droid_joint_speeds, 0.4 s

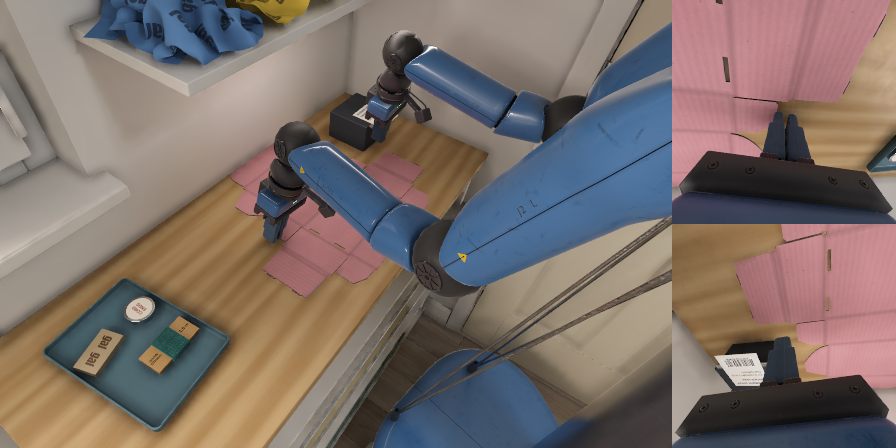R joints -15 21 82 -8 -94 4, 584 -111 91, 18 -10 -98, -17 98 -13, 0. L joints -4 15 77 -10 -85 14, 561 221 22, 15 17 -97, -18 97 14, 7. Torso joints 738. Base. Camera 93 560 674, 45 -51 -73, -70 -71 6

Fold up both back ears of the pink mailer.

[0.01, 0.29, -1.00, -0.01, 0.71, 0.09, 1.00, 0.00, -0.01, -0.02, 0.00, 0.04, 0.01, 1.00, 0.000, 0.000, 0.000, 0.000]
